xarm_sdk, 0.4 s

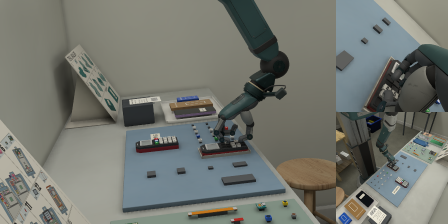R 380 70 840, 4 4 -100, 99 11 5, 11, tips 17 28 107, 17 66 108, 7 43 74. Camera 462 1191 1249, 8 -96 -26, -99 -5 -9
arm.set_servo_cartesian([379.5, 69.9, 839.7, 177.2, -2.2, 96.7])
arm.set_gripper_position(100)
arm.move_thumb(17.3, 28.2, 106.7)
arm.move_index(17.4, 65.6, 107.6)
arm.move_middle(6.7, 43.4, 74.3)

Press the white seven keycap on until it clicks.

arm.set_servo_cartesian([389.2, 71.1, 834.7, 173.3, 0.0, 99.6])
arm.move_thumb(17.3, 28.3, 106.7)
arm.move_index(17.0, 65.4, 107.4)
arm.move_middle(6.6, 43.5, 74.5)
